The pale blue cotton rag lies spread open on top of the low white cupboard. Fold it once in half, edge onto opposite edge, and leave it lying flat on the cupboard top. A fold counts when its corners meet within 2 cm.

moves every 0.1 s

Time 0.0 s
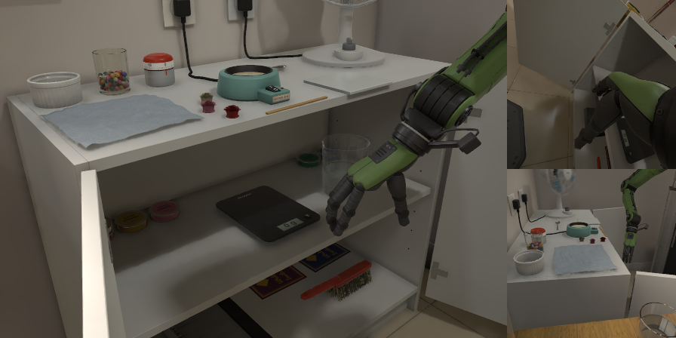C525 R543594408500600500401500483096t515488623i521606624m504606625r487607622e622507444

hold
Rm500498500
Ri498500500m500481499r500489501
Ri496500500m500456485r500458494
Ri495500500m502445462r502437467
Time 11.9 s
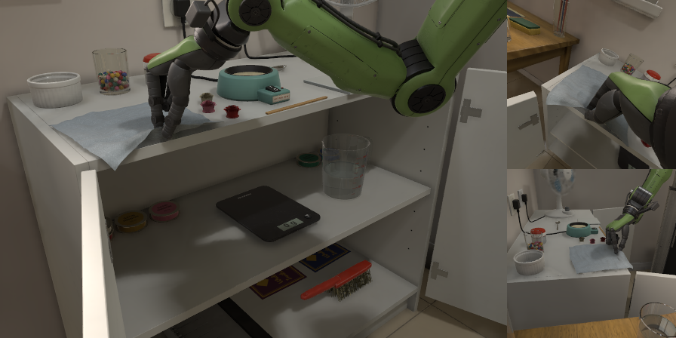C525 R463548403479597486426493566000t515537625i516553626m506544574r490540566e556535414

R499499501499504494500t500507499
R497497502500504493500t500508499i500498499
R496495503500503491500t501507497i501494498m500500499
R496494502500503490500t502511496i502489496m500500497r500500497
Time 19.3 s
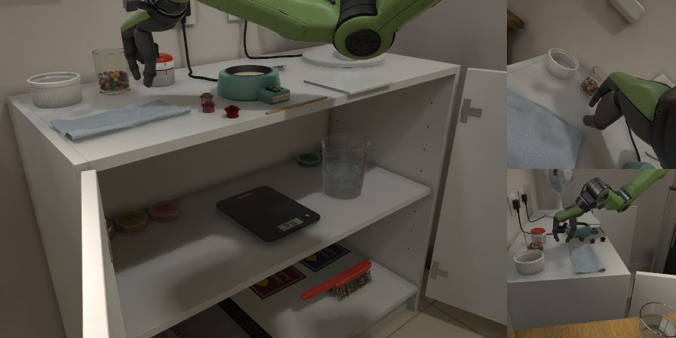C525 R446541453491599514436484575011t515528624i515565625m506543574r490540566e538516429

hold
hold
hold
hold
R501490495t500495500i500505500
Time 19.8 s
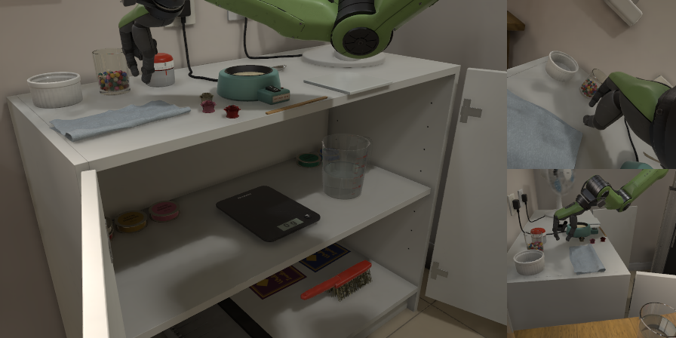C525 R445540452491599514436484575011t515528624i515565625m506543574r490540566e538516428

R503479489t500486500i500514500
R506472483
R509470477499500500500
R511470472498500501500
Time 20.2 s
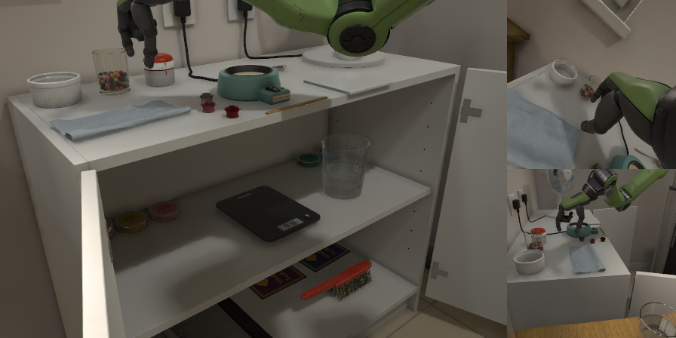C525 R448529445491599513436484575031t515515624i515579625m506543574r490540566e536515428

R514472469498499501500
R516477468497499501500
R516482469497499502500
R513488475497499502500
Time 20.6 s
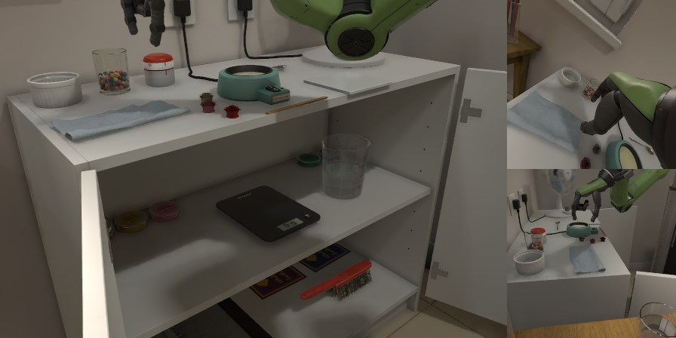C525 R454519432488599510435485574032t515514624i515579625m506543574r490540566e535517425

R510493481497499501500
R506497489
hold
hold
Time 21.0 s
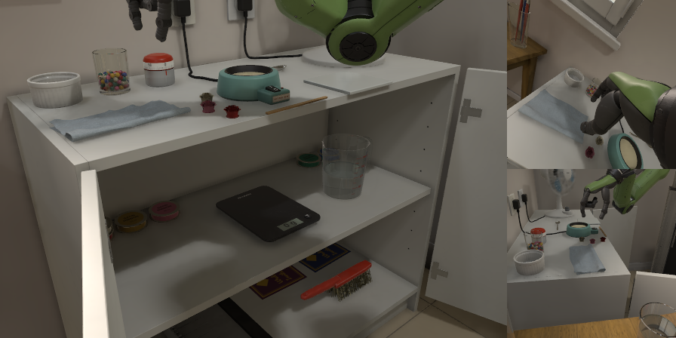C525 R457517426487599507435486574032t515514624i515579625m506543574r490540566e535518424

hold
hold
hold
hold
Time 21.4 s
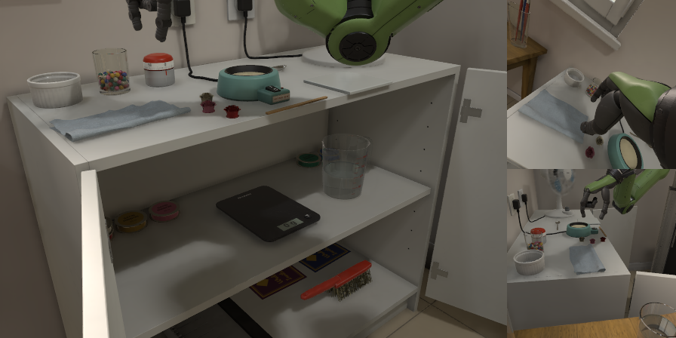C525 R457517427487599507435486574032t515514624i515579625m506543574r490540566e535518424

hold
hold
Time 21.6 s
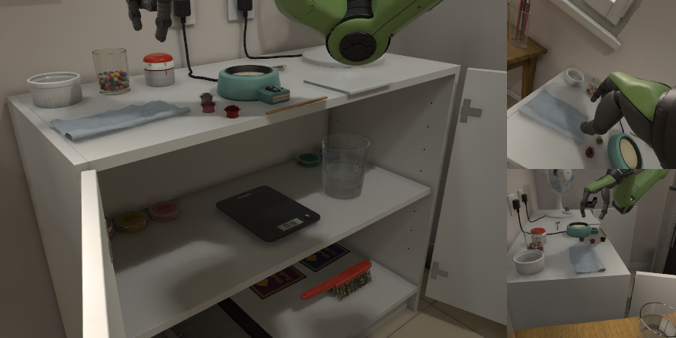C525 R457517427487599507435486574032t515514624i515579625m506543574r490540566e535518424

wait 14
R500500500
done
